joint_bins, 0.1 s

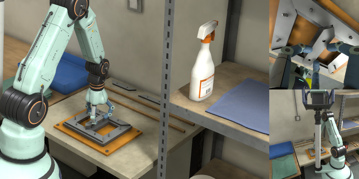R joints -31 25 125 -3 23 100, 311 218 60, -3 5 -100, 40 -92 -5, 44, tips 0 -13 138, 30 24 136, -29 24 136. Torso joints 273. Base. Camera -281 -1295 1059, 40 79 -47, 89 -45 1

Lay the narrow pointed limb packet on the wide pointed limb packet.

128 130 128 128 126 129 51 128 128 128 128 128 128 128 128 128 128 128 128 128
